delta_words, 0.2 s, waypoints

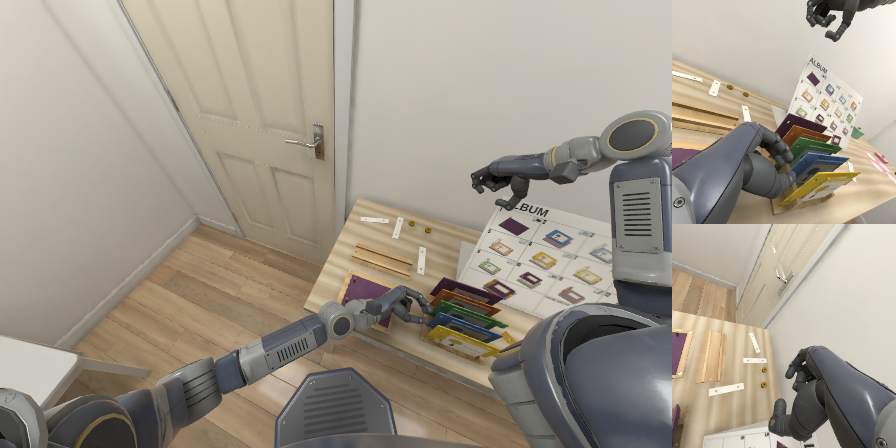R 360 374 383, 0 100 0, -54 0 84, 19, tips 17 23 106, 17 70 107, 6 44 74, -10 40 66, -21 39 60. L 226 589 185, 87 35 -35, -38 0 -93, 12, tips 15 -33 125, 23 -60 125, 6 -60 125, -10 -41 66, -21 -39 59. Base. Camera 676, 0 77 63, 100 0 0

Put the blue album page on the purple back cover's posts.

R right 0 open 1t500501500i500500500m500500500r500500500l500500501 L right 19 down 9 near 6 close 1t500500500i500499500m500500500r500500500l500500501 B500500500
